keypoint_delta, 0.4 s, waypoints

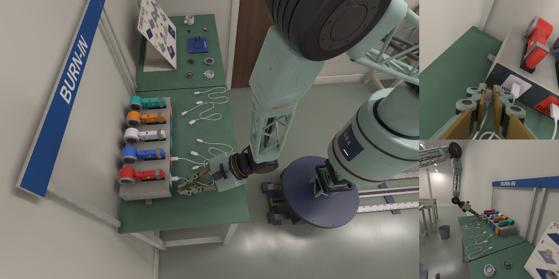R -101 840 293, -78 62 -8, -31 -26 91, 11. Base. Camera 892, -1 85 52, 100 1 0

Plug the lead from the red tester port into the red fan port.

R493434507512513514507505477 B500500500
